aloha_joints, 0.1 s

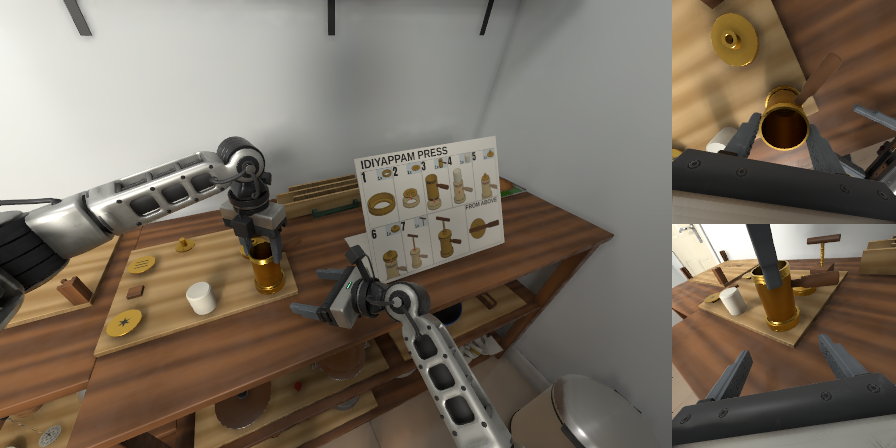R joints 15 0 -30 96 -129 57 -45, 446 111 54, 31 86 -40, 94 -34 0, 88. L joints 72 43 -70 93 -104 98 36, 485 219 113, 1 1 -100, -19 -98 -1, 59. Torso joints 394. Base. Camera 125 12 481, 79 11 -61, 14 -99 0
[1.262, 0.746, -1.221, 1.615, -1.808, 1.716, 0.622, 0.54, 0.260, -0.003, -0.519, 1.671, -2.254, 0.996, -0.788, 0.80, 0.394, 0.000, 0.000, 0.000]

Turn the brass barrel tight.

[1.271, 0.750, -1.255, 1.613, -1.798, 1.689, 0.163, 0.44, 0.262, -0.004, -0.519, 1.669, -2.253, 0.997, -0.787, 0.80, 0.394, 0.000, 0.000, 0.000]
